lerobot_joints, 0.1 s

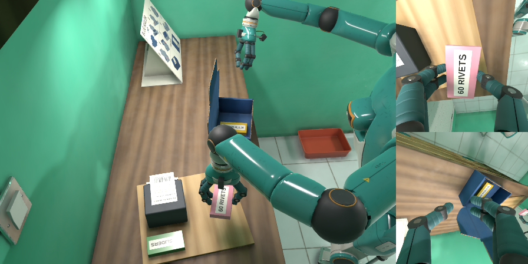R joints 82 58 -42 66 100 -91 -109, 603 -245 170, 5 46 -89, -70 65 30, 32, tips 0 -25 145, 12 24 146, -12 23 147. L joints 88 87 -73 102 98 -81 47, 475 365 121, 2 -1 -100, -98 -20 -2, 50, tips 0 34 145, 12 -34 146, -12 -34 146. Torso joints 452. Base. Camera 284 903 907, 31 -67 -68, -93 -37 -6
{"right_j1.pos": 81.6, "right_j2.pos": 58.5, "right_j3.pos": -42.1, "right_j4.pos": 66.2, "right_j5.pos": 100.2, "right_j6.pos": -90.9, "right_j7.pos": -109.0, "right_grip.pos": 25, "right_thumb_x.pos": 0.0, "right_thumb_y.pos": -25.0, "right_thumb_z.pos": 145.4, "right_index_x.pos": 11.5, "right_index_y.pos": 23.8, "right_index_z.pos": 146.4, "right_middle_x.pos": -11.5, "right_middle_y.pos": 23.3, "right_middle_z.pos": 146.5, "left_j1.pos": 87.9, "left_j2.pos": 86.8, "left_j3.pos": -72.7, "left_j4.pos": 102.0, "left_j5.pos": 97.9, "left_j6.pos": -81.4, "left_j7.pos": 47.1, "left_grip.pos": 40, "left_thumb_x.pos": 0.0, "left_thumb_y.pos": 33.5, "left_thumb_z.pos": 144.8, "left_index_x.pos": 11.5, "left_index_y.pos": -33.9, "left_index_z.pos": 146.3, "left_middle_x.pos": -11.5, "left_middle_y.pos": -33.8, "left_middle_z.pos": 146.3, "t1.pos": 452.4, "forward.pos": 0.0, "left.pos": 0.0, "turn_left.pos": 0.0}

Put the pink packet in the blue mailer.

{"right_j1.pos": 81.5, "right_j2.pos": 58.5, "right_j3.pos": -42.1, "right_j4.pos": 66.2, "right_j5.pos": 100.2, "right_j6.pos": -90.9, "right_j7.pos": -109.0, "right_grip.pos": 25, "right_thumb_x.pos": 0.0, "right_thumb_y.pos": -25.2, "right_thumb_z.pos": 145.9, "right_index_x.pos": 11.5, "right_index_y.pos": 24.2, "right_index_z.pos": 146.5, "right_middle_x.pos": -11.5, "right_middle_y.pos": 23.7, "right_middle_z.pos": 146.6, "left_j1.pos": 88.3, "left_j2.pos": 86.9, "left_j3.pos": -72.4, "left_j4.pos": 101.9, "left_j5.pos": 98.3, "left_j6.pos": -82.2, "left_j7.pos": 47.1, "left_grip.pos": 28, "left_thumb_x.pos": 0.0, "left_thumb_y.pos": 13.4, "left_thumb_z.pos": 139.7, "left_index_x.pos": 11.5, "left_index_y.pos": -17.8, "left_index_z.pos": 143.2, "left_middle_x.pos": -11.5, "left_middle_y.pos": -17.6, "left_middle_z.pos": 143.3, "t1.pos": 452.3, "forward.pos": 0.0, "left.pos": -0.1, "turn_left.pos": 0.0}
